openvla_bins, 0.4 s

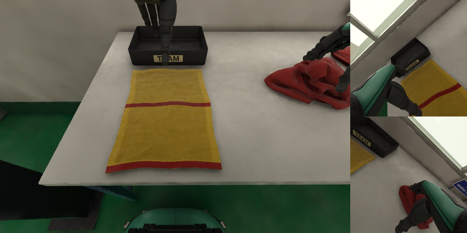R 354 -111 323, 0 58 81, 0 -81 58, 96, tips 15 -12 123, 21 106 124, 4 106 125, -13 107 122, -28 104 102. L -21 -166 317, 0 58 81, 0 81 -58, 96, tips 15 12 123, 21 -106 124, 4 -106 125, -13 -107 122, -28 -104 102. Base. Head 0 38. Camera 1153, 0 -58 -81

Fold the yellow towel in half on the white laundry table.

100 128 129 128 128 128 210 128 138 129 128 117 129 128 117 128 128 117 128 128 121 131 115 131 127 128 129 128 210 128 118 129 128 139 129 128 139 128 128 139 128 128 135 131 128 128 128 128 128
